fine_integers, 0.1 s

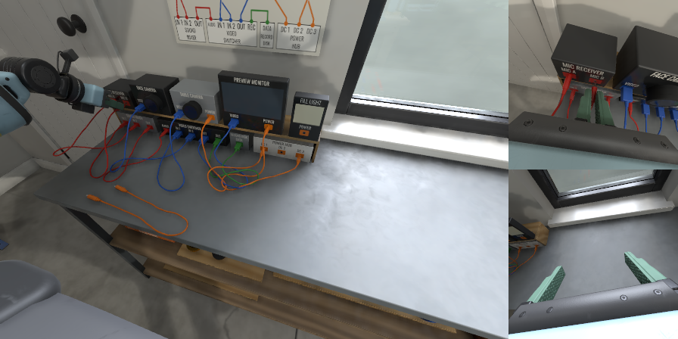R 505 -343 264, 69 11 -71, 15 -99 -1, 110. L 664 603 114, 72 0 -70, 1 -100 0, 9. Base. Head 17 46. Camera 231 24 430, 67 21 -72, 29 -96 0
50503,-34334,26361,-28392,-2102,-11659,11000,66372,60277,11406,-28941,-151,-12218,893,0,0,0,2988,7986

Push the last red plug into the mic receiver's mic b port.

50498,-34330,26367,-28389,-2104,-11661,11000,66901,60233,11399,-28935,-157,-12226,16,1,-17,0,2985,7986
